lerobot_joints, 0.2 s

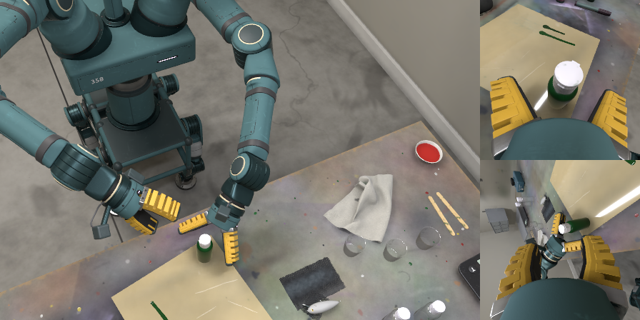R joints 36 58 63 76 -45 35 -132, 752 -139 169, 54 59 -60, -25 -56 -79, 55. L joints 12 83 58 49 -40 35 -49, 800 -66 48, 42 -73 -55, -87 -50 0, 87. Torso joints 94. Camera 1162 -246 1061, -45 29 -84, 45 89 8
{"right_j1.pos": 36.1, "right_j2.pos": 58.1, "right_j3.pos": 62.6, "right_j4.pos": 76.2, "right_j5.pos": -44.6, "right_j6.pos": 35.3, "right_j7.pos": -132.2, "right_grip.pos": 63, "left_j1.pos": 12.5, "left_j2.pos": 83.2, "left_j3.pos": 57.8, "left_j4.pos": 49.2, "left_j5.pos": -40.0, "left_j6.pos": 34.8, "left_j7.pos": -49.4, "left_grip.pos": 100, "t1.pos": 94.5}

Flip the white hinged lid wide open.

{"right_j1.pos": 36.2, "right_j2.pos": 58.2, "right_j3.pos": 62.6, "right_j4.pos": 76.2, "right_j5.pos": -44.6, "right_j6.pos": 35.3, "right_j7.pos": -132.2, "right_grip.pos": 62, "left_j1.pos": 9.9, "left_j2.pos": 74.9, "left_j3.pos": 43.2, "left_j4.pos": 60.2, "left_j5.pos": -42.8, "left_j6.pos": 18.1, "left_j7.pos": -27.2, "left_grip.pos": 100, "t1.pos": 94.6}
